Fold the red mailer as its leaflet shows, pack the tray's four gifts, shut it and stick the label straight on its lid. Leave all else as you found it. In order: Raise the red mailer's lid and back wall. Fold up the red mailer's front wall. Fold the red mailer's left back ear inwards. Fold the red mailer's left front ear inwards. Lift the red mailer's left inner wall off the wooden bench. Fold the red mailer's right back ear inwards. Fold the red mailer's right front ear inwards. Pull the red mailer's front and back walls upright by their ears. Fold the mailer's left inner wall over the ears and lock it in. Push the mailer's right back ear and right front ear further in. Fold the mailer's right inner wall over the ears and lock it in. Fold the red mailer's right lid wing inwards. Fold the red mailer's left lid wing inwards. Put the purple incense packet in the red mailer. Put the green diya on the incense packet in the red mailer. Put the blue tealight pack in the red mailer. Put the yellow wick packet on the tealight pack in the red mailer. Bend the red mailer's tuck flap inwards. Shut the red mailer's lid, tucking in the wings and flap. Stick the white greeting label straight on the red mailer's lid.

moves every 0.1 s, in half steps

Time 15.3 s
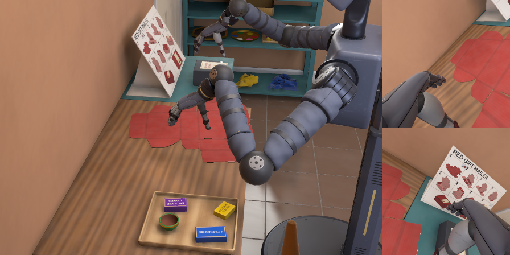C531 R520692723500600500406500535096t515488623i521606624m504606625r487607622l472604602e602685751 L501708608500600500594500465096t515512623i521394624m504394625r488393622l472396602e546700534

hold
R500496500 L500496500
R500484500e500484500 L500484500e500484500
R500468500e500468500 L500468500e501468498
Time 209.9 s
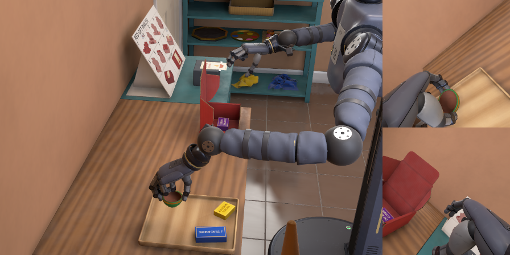C531 R547699700444582487420443482076t515501624i523592625m506592625r490540566l479539559e666673746 L490713523500600499599500487048t515485624i524423625m507422625r490458556l478458551e590658498

L555486591
L561498600
L561498600
L561498600
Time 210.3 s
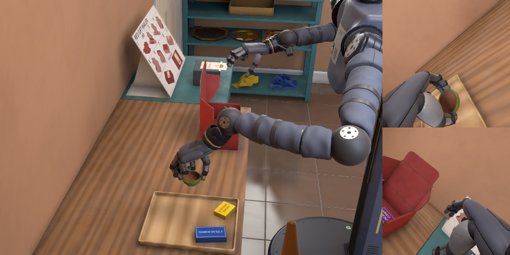C531 R548699700444582487420443482076t515501624i523592625m506592625r490540566l479539559e666673746 L503712545499600499599500487048t515485624i524423625m507422625r490458556l478458551e593657495

L561498600
L559498602
L561498600
L561500600
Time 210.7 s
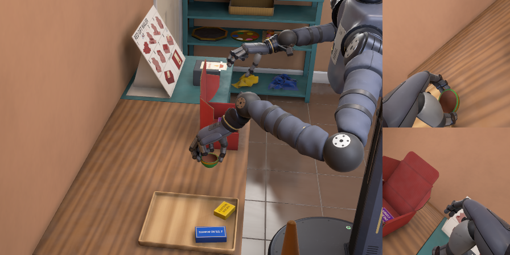C531 R548699700444582487420443482076t515501624i523592625m506592625r490540566l479539559e666673746 L517712567499600499599501487048t515485624i524423625m507422625r490458556l478458551e592664499

L561500600
L559498602e467558550
L559498602e464560561
L561498600500500500500e465564572
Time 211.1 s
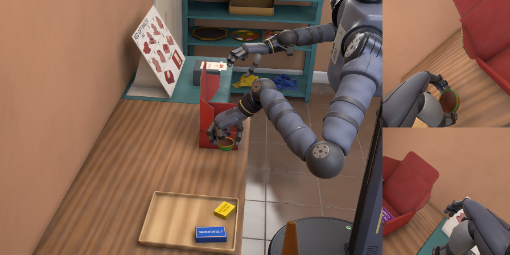C531 R548699700444582487420443482076t515501624i523592625m506592625r490540566l479539559e666673746 L530712589499600500599500487048t515485624i524423625m507422625r490458556l478458551e585677510

L558498600e464564586
L537498607e456560603
L518500615e450552616
L508502617e453540622
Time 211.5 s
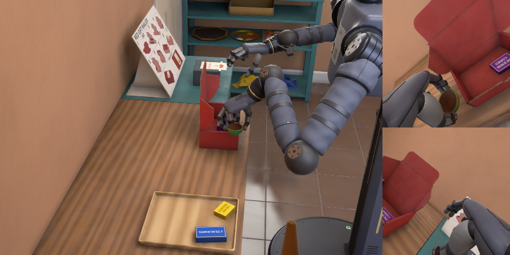C531 R548699700444582487420443482076t515501624i523592625m506592625r490540566l479539559e666673746 L538712614499600500599500488048t515485624i524423625m507422625r490458556l478458551e576690532

L504502616e461528622
L495504614t502485498m499508499r500499499e467516617
L484508613e471506613
L477512612e477498608
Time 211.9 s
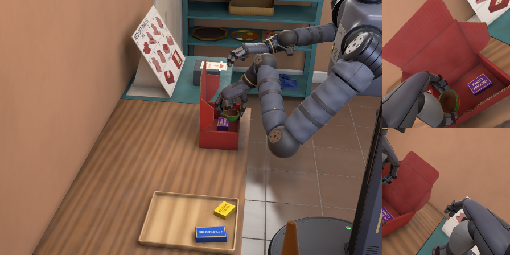C531 R548699700444582487420443482076t515501624i523592625m506592625r490540566l479539559e666673746 L536713639500600499599500488047t516485624i524423625m506422625r490457556l478458551e569694558

L473518610e484494600
L478540588e499500574
L485560560e510508544
L493552528e512508517
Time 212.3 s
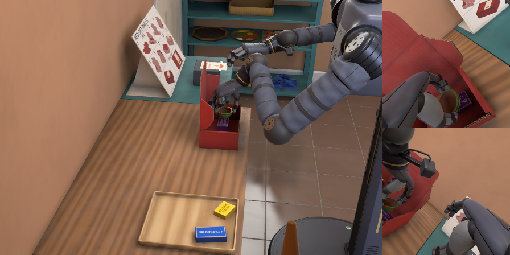C531 R548700700444582487420443482076t515501624i523592625m506592625r490540566l479539559e666673746 L532722657500600499599500487047t516485624i524423625m506423625r490457555l478458551e568694575

L498532506
L500520497
L500518497t500485498
hold
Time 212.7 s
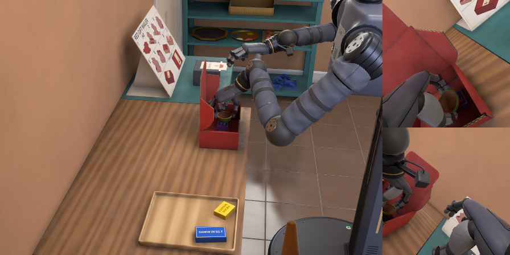C531 R548699700444582487420443482076t515501624i523592625m506592625r490540566l479539559e666673746 L532727657500600499599500487047t516485624i524423625m506423625r490457555l478458551e569695575

L501504498
hold
hold
L500500500500498500500t499489499i499505500m500506499
Lt500496500i500502500m500502500
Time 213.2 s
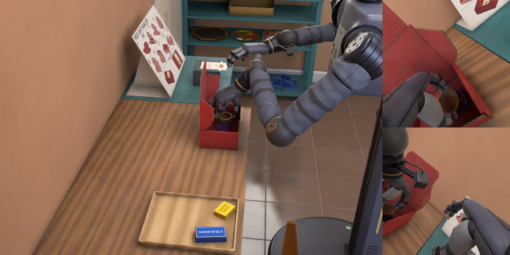C531 R548699700444582487420443482076t515501624i523592625m506592625r490540566l479539559e666673746 L532727657500600499599500488048t515485624i524423625m506422626r490457555l478458551e570695575

Lt500501500i500499500m500499500
Lt501502500i500498500m500498500
Lt500503500i500497500m500497500
Lt500503500i500497500m500497500
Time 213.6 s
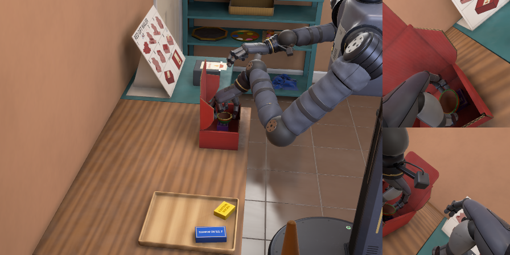C531 R548699700444582487420443482076t515501624i523592625m506592625r490540566l479539559e666673746 L532727657500600499599500488053t515488624i524421625m506420626r490457555l478458551e570695575

Lt500502500m500497500r500500501
Li500498500r500501502l500501501
Lr500502506l501502505
L500498500r500501504l500502504
